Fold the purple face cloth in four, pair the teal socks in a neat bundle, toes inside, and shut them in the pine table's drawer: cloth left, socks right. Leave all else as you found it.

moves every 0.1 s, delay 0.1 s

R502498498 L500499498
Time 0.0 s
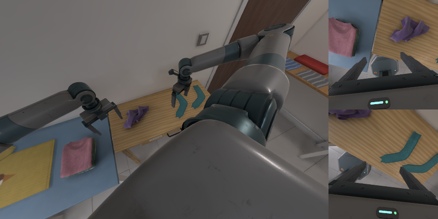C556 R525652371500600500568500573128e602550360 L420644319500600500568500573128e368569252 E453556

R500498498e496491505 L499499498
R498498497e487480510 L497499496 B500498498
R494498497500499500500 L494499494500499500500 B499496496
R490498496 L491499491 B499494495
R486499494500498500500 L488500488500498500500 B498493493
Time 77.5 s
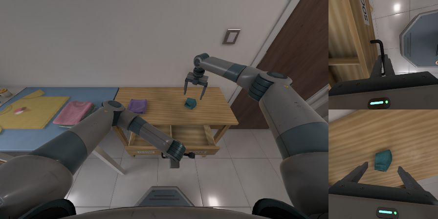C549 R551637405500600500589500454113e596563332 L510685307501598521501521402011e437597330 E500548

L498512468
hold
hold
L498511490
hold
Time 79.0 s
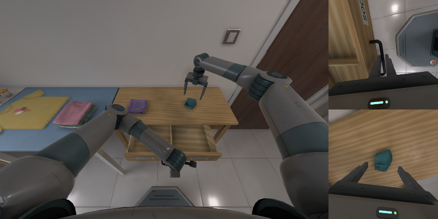C549 R551637405500600500589500454113e595562332 L510686297501598518500518402028e439601328 E500548

L498472495499499500500
L495454493500496500500
L491440493500492500500
L485429495500485501500e497469514
L480423501500479501500e497454519
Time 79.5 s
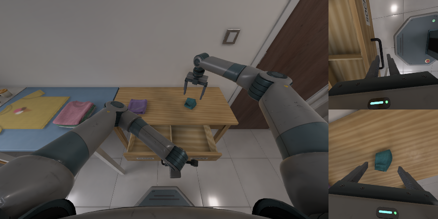C549 R551637405500600500589500454113e595562332 L509673295500598517504517402028e440598330 E500548

L474425515501475501500e488442521
L470431533501473501500e472439519
L468445552501472501500e455447513
L468458566500471501500e444456507
L468468574500471501500e444467501
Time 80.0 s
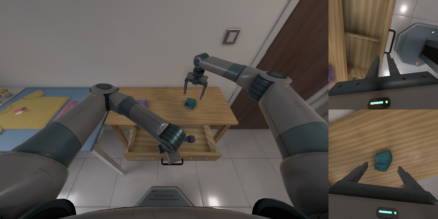C549 R551637405500600500589500454113e595562332 L499647306493598517536518409028e433578337 E500548

L469472578501471501537e449472498
L469474579501471501500e455475496
L468475579501471501500e461475496
L466480579501472500500
L464485579502472500500
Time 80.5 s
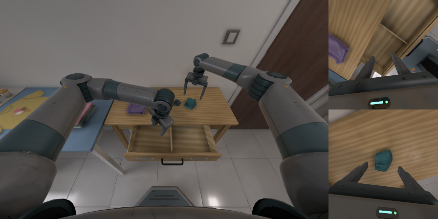C549 R551637405500600500589500454113e595562332 L487636336486598512568519430065e414566336 E500548

L462493579502472500500
L460499578502472501500
L458504577502472501500
L458506574502473501500
L461506570502474501500e504500501
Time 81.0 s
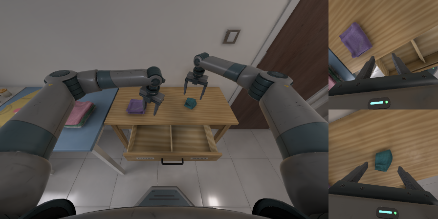C549 R551637405500600500589500454113e596562332 L472634367481598507590520460065e405562334 E500548

L464506563502477501500
L469505555502480501500
L474505547502483500500
L479504538501486500500
L484503529501489500500
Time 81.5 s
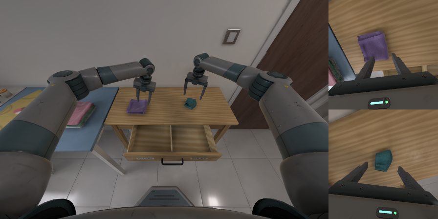C549 R551637405500600500589500454113e596562332 L460637390480598502597520488065e407563335 E500548

L490502518501493501500
L495501509
hold
hold
hold
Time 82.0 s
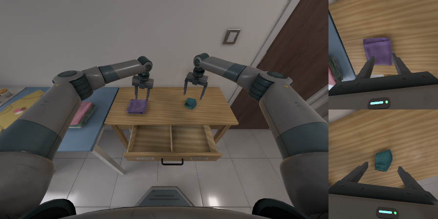C549 R551637405500600500589500454113e596562332 L456638397479598500598521496065e410563335 E500548

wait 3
L499499499
hold
hold
R500510499 L500509499500499500500
R500521499 L500520499
R499535498 L501533499500498500500
R499542499 L502539500500497500500e512521499
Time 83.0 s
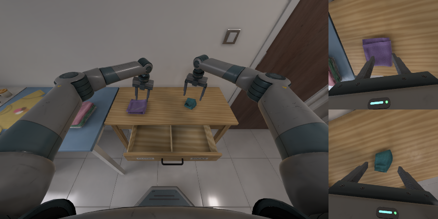C549 R551641405500600500589500455113e595564332 L456641397479598500598521497065e411565336 E500548

R499542499 L502539500
R500538498 L501535499
R500529498 L500528499
R500522498500500500470 L499521498501500500483
R499513499 L498513499
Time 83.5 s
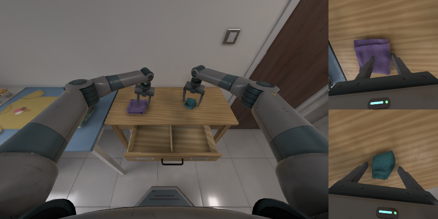C549 R551656404500600500589500454112e593572331 L456655397479598500598521500065e414572335 E500548

R500507499500500500460 L495507499501500500478
R499502499501500500490 L493504499
R500499499501500500490 L492503499500500499490
R500499499500500500490 L490504499500500499490
R500499499500500500490 L490505499499500499491
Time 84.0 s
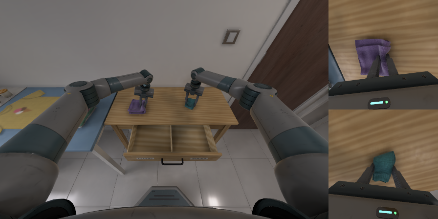C549 R551659405500600500589500454049e592575332 L455657397479598501598521500022e413574335 E500548

R499499499500500500490 L492505498500500500490
R499499499500500500490 L494505498500500500491
R499499499500500500490 L496505498500500500492
R499500500500500500490 L497506498499499500493
R499500500500500500490 L497506498499499500493
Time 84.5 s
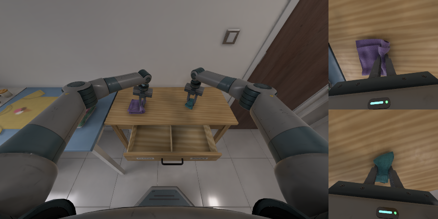C548 R550659405500600500589500454032e592575332 L453657398479598501598521499014e411574334 E500548

R499499500500500500490 L497506498500500500493
L497506498500500501500
R500499499500500500497
hold
hold
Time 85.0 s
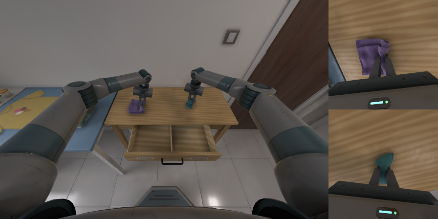C548 R550659405500600500589500454020e591575332 L453657398479598501598521500014e411574335 E500548

R499498499 L497504498
R499490499e499494501 L497493498
R499480497e503487502 L497479497
R498470489 L497463495
R498465479 L499450490500500501500e490472502
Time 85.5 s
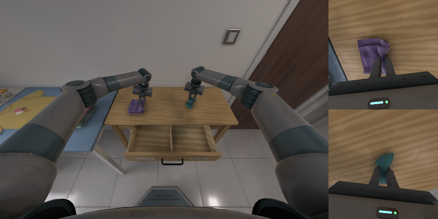C549 R551656404500600500589500454020e592573331 L453654397479598500598521500013e411573334 E500548

R498466468 L501442481500500502500
R498471461 L502443471500500503500
R497479459 L503452463499500503500
R497485462 L502462461499500503500
R496490467 L502472463499499503500
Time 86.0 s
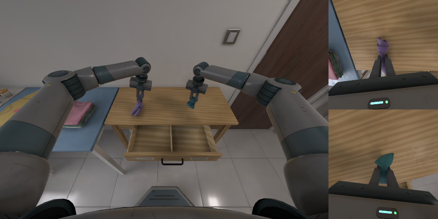C549 R550644392500600501589500454020e604567328 L453634388477597501597523500013e404562334 E500548

R497492473 L501479468
R498495481 L501487477
L500492487499500502500
hold
hold
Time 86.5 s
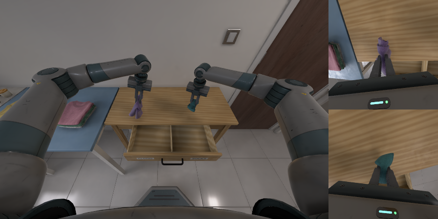C549 R549642384500600500589500454020e610566325 L454628379475597500597525500013e399559333 E500548

hold
hold
hold
hold
hold
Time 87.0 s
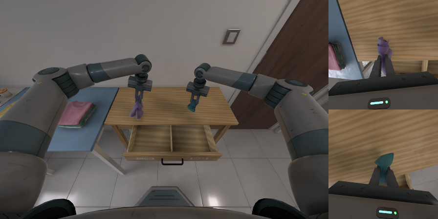C549 R549642384500600500589500454020e610566325 L454627379474597500597526500013e400559333 E500548

hold
hold
hold
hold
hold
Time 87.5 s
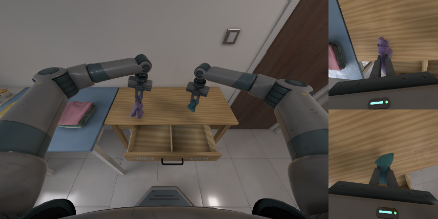C549 R549642384500600500589500454020e610566325 L454627379474597500597526500013e400559333 E500548

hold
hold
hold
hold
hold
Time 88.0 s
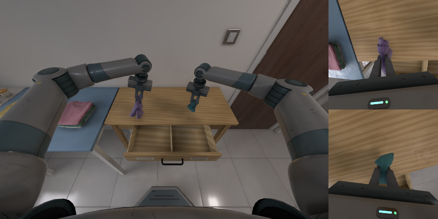C549 R549642384500600500589500454020e610566325 L454627379474597500597526500013e400559333 E500548

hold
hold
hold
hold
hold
